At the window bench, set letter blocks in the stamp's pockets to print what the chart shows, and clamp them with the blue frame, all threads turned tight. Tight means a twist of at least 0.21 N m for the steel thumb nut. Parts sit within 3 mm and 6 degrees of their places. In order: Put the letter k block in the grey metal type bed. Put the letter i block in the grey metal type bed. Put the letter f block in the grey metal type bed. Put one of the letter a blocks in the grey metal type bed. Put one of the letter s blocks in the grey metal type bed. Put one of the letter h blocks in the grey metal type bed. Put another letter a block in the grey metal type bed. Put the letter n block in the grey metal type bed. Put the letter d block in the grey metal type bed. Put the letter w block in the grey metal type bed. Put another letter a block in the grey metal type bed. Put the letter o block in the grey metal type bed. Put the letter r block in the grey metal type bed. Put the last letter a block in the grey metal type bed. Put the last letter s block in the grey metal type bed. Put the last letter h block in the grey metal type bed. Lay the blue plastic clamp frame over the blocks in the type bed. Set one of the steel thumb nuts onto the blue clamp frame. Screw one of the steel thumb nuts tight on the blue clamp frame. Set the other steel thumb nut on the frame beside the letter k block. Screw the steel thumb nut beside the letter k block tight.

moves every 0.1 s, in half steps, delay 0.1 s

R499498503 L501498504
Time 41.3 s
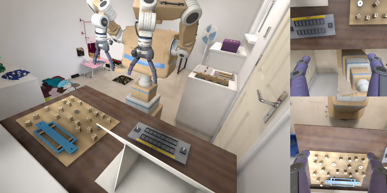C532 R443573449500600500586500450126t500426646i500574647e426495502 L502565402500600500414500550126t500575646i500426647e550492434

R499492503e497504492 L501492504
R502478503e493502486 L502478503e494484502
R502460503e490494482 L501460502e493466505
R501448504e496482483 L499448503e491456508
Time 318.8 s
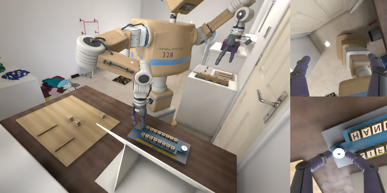C532 R502624379500600500570500429036t500473646i500525647e454533373 L622549446500600500416500446126t500575646i500426647e645472497

R501496502500396500500t500502500i500499500
R501498502498386501500e507494495
R501498502500384500500t500502500
R499496503500382500500
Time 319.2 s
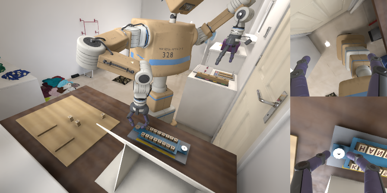C532 R502624379500600500600500494035t500474646i500525647e455532373 L622549446500600500416500446126t500575646i500426647e645472497

R499496503500384500500
R499496503499382498500
R501498502499382498500e502494499
R501498502500386500500
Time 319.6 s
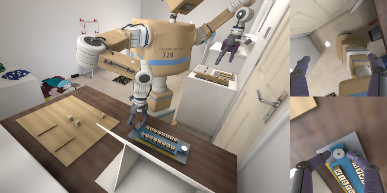C532 R502624379500600500571500570033t500475646i500525647e455532373 L622549446500600500416500446126t500575646i500426647e645472497

R500496500500386500500
R499496503500386500500
R499498503499386498500e502494499
R499498503500382500500
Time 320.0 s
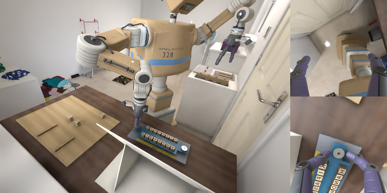C532 R502624379500600501497499600033t500475646i500525647e455531373 L622549446500600500416500446126t500575646i500426647e645472497

R499496503498386501500
R499496503498384501500
R501498502499382498500
R501498502502382499500e502496499
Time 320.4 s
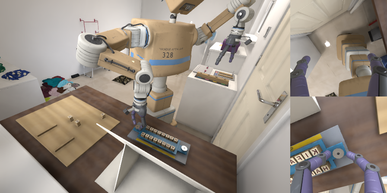C532 R502624379500600500432500574033t500475646i500525647e455531373 L622549446500600500416500446126t500575646i500426647e645472497

R499498503500384500500
R499496503500384500500
R499496503499386498500e504492499
R501496502499386498500
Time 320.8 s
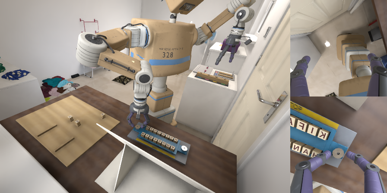C532 R502624379500600500400500499033t500475646i500525647e456530373 L622549446500600500416500446126t500575646i500426647e645472497

R501498502500384500500
R499500503500382500500
R499500503500398500500
R499502503500436500500
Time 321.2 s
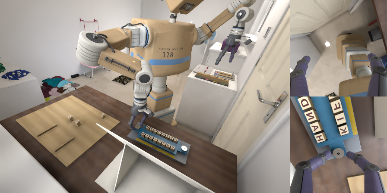C532 R502624379500600500433500425033t500475646i500525647e456529372 L622549446500600500416500446126t500575646i500426647e645472497

R501502502500468500500
R501502502500488500500
hold
hold
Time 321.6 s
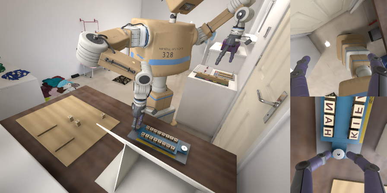C532 R502625379500600500460500408033t500475646i500525647e456530372 L622549446500600500416500446126t500575646i500426647e645472497

R499496503
R499496503500500500500t500506500i500495500
R499496503500494500500
R499498503500492500500t500506500i500495500
Rt500501500i500495500
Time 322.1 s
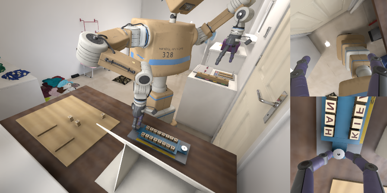C532 R502625379500600500463500407025t500480647i500521647e456530372 L622549446500600500416500446126t500575646i500426647e645472497

Rt500504498i500495498
Rt500517493i500477490
Rt500528487i500463480
Rt500532483i500458474
R500496500500510500500
R500496500500530500500i500458474
